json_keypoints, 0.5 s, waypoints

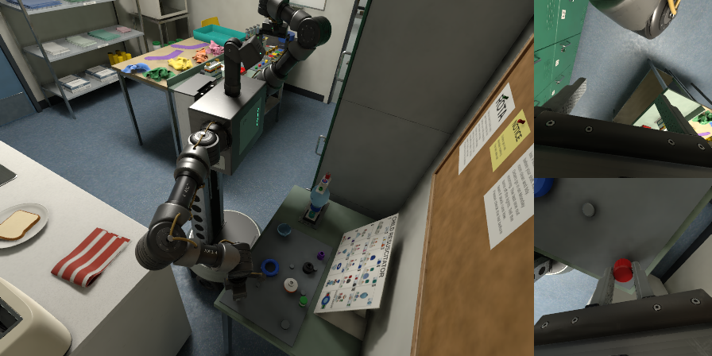R 316 -505 789, 0 0 -100, 58 -81 0, 28. L 76 379 1361, -6 15 -99, -99 -12 4, 110. Base. Camera 484 -893 1807, -19 69 -69, 93 35 9
{"right": {"points": [316.1, -505.5, 908.5, 302.0, -485.8, 788.5, 330.0, -525.2, 788.5]}, "left": {"points": [82.6, 361.8, 1479.9, 11.1, 371.7, 1364.0, 140.1, 386.8, 1358.7]}, "base": [0.0, 0.0, 0.000]}

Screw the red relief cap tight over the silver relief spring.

{"right": {"points": [368.2, -342.8, 987.2, 359.3, -337.8, 867.2, 376.8, -347.8, 867.2]}, "left": {"points": [82.2, 362.6, 1479.7, 10.8, 372.4, 1363.8, 139.9, 387.4, 1358.5]}}
